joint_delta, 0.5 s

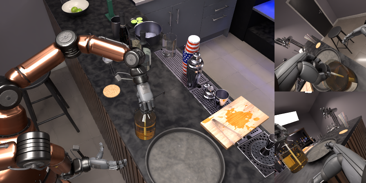R joints -29 87 -4 106 -2 -88 70, 460 186 97, 34 93 -14, 94 -35 2, 81, tips 12 -31 89, 18 110 90, 3 111 91, -11 111 88. L joints 62 61 75 75 -50 61 -47, 553 342 235, -1 -3 -100, -66 75 -1, 29, tips 17 -20 104, 17 -61 105, 3 -62 105, -11 -54 102. Torso joints 358. Camera 761 -270 1055, -24 63 -74, 95 30 -5

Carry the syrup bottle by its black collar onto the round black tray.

R504493491523492481507500i500500500m500500500r500500501 L331499379395440402722486t498458478i501528489m503519492r501506497
